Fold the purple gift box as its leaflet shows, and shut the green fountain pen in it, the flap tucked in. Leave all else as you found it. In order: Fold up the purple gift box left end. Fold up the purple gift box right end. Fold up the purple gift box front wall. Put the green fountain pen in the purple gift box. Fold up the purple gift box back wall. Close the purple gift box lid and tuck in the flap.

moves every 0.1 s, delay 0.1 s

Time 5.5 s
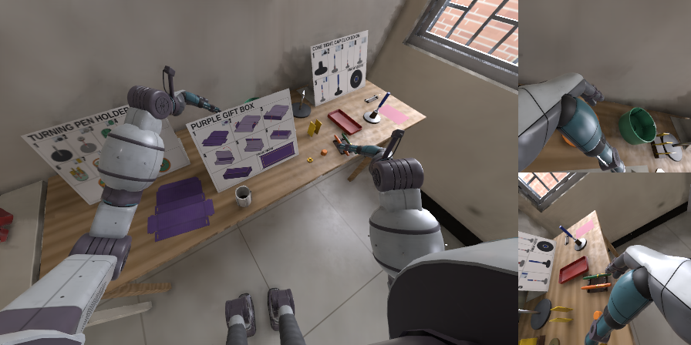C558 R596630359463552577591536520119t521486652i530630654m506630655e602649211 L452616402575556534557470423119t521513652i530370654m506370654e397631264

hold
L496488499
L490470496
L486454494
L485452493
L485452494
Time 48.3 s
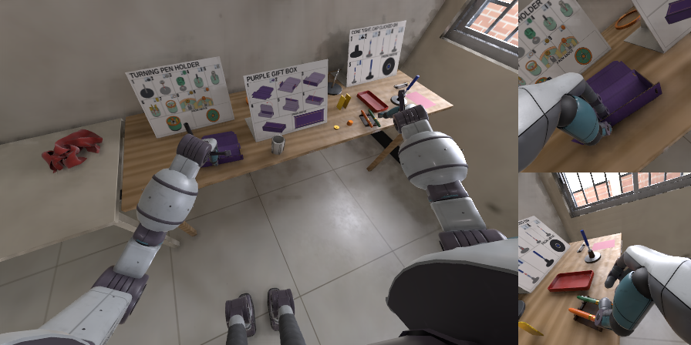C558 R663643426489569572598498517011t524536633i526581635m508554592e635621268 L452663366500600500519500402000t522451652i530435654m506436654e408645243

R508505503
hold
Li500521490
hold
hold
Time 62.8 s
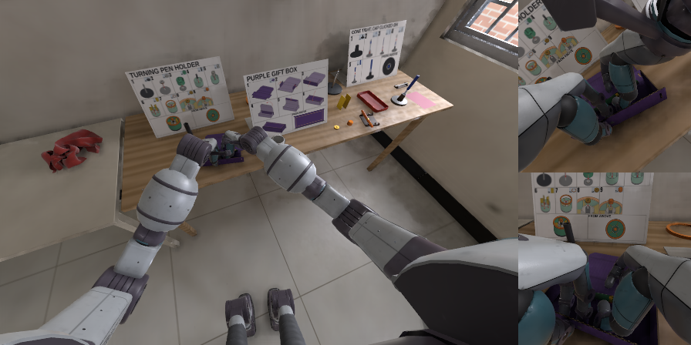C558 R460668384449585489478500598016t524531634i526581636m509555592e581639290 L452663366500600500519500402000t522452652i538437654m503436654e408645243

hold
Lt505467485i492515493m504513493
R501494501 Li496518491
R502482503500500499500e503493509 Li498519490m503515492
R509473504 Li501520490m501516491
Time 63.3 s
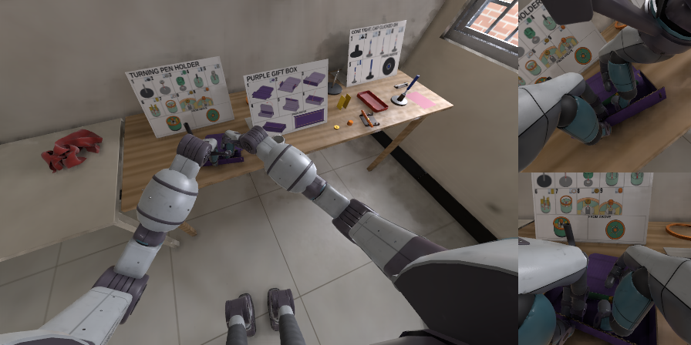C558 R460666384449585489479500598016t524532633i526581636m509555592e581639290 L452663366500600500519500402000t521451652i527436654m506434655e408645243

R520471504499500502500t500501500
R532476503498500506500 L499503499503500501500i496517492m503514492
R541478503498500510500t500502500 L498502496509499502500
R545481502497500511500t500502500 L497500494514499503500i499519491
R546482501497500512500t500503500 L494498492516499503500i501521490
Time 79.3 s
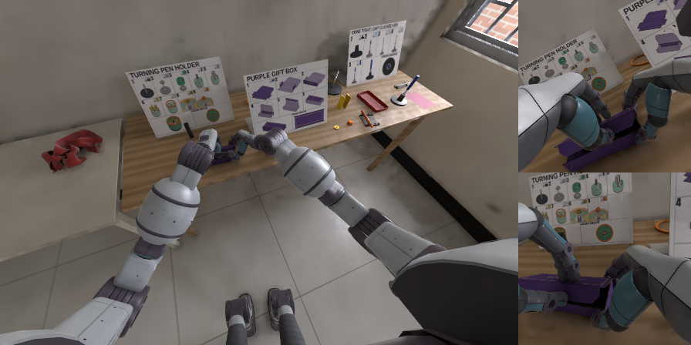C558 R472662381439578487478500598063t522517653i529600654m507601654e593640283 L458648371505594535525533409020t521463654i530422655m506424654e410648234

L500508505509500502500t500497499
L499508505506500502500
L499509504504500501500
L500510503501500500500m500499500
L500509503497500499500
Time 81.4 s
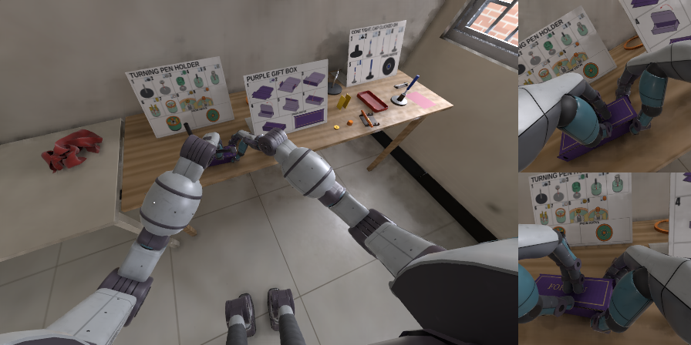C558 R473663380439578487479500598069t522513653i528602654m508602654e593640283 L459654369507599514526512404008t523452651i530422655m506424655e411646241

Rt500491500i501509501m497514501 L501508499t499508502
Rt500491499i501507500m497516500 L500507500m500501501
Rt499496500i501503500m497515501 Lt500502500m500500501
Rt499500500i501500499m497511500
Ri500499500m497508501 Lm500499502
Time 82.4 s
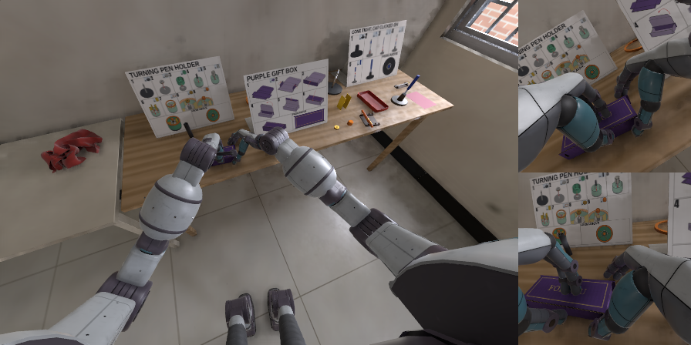C558 R473660380438577486478500597103t521499653i530617654m503629654e594639283 L460651366506598519526517405028t521466653i530418655m506417655e410647238

R506478500499498505500m503490501 L486481484519502501500t500511500i500489500m500491499e478498456
R508477499499498505500m502489501 L483485485520502501500t500510500i500491500m500493499e478496453
R512478496499498506500 L482487487520502501500t500506500
R517478493498499508500m500497500 L483488487520502501500
R520477490498500509500 L483487486520503501500
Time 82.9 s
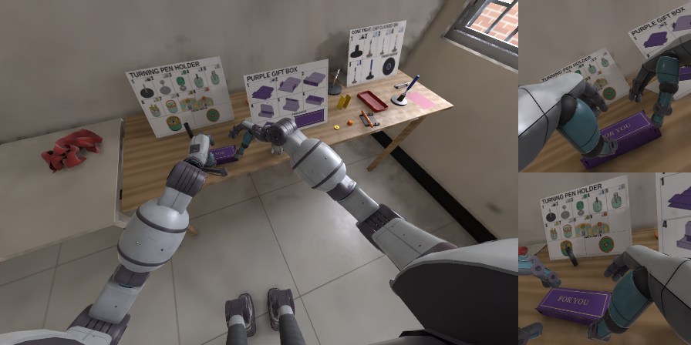C558 R477648380433572482474500597101t521498653i530618655m506620654e600636285 L453640361504587549522547415058t521481653i530402655m506402654e401646218

R520477489497500508500 L483487486520503501500
R519477489497500508500e524494490 L482488487520502501500
R518479490498500508500e522494490 L483490488519502501500
R512487493498499506500 L489495492513501500500
R505495497499499503500
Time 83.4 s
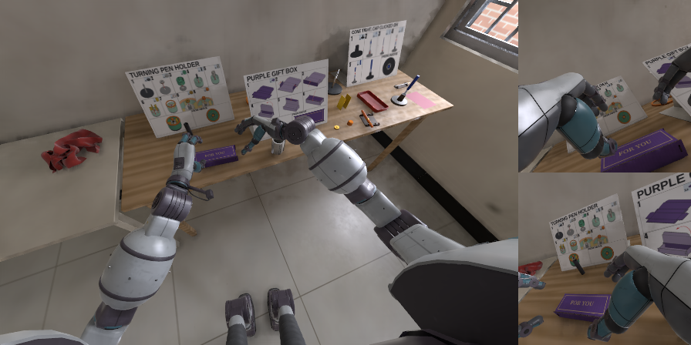C558 R487635374423560480475499597100t521498653i530618655m506619654e612633278 L444632355506564577517575436060t521482653i530402655m506402654e404645191

hold
hold
hold
hold
L501500499
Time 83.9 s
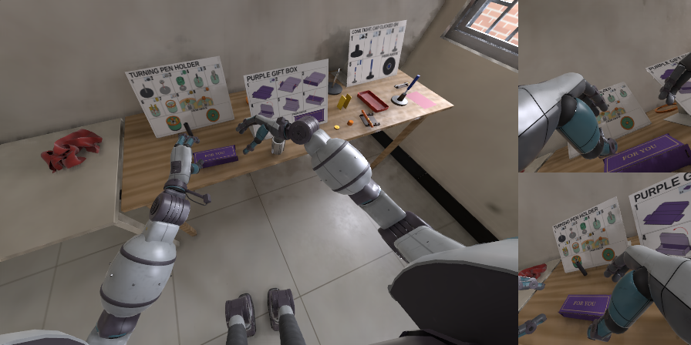C558 R488634374422559479474500597100t521498653i530618655m506619654e612633278 L443632354506562578517577438060t521482653i530402655m506402654e406646191

hold
hold
hold
hold
hold
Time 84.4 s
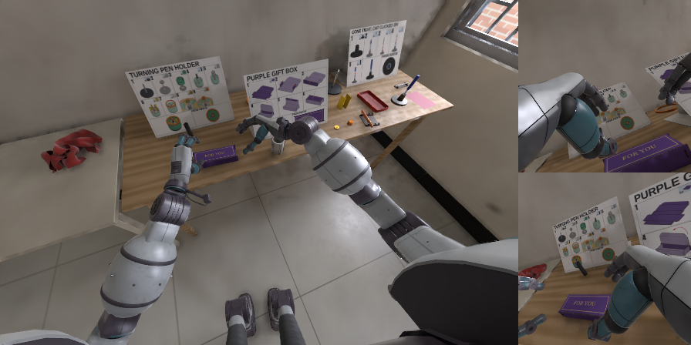C558 R487634374422559479474500597100t521498653i530618655m506619654e612633278 L443632354506562578517577438060t521482653i530402655m506402654e406646191

hold
hold
hold
hold
hold
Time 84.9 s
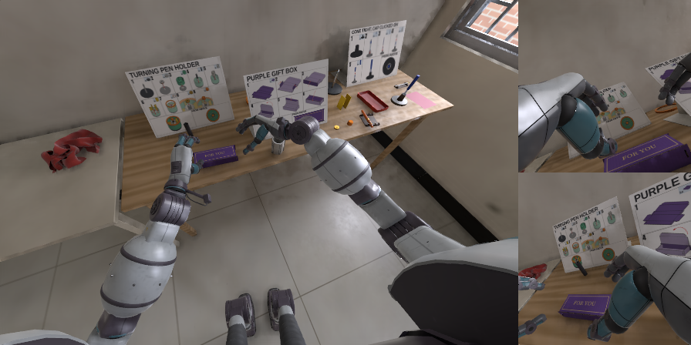C558 R487634374422559479474500597100t521498653i530618655m506619654e612633278 L443632354506562578517577438060t521482653i530402655m506402654e406646191

done
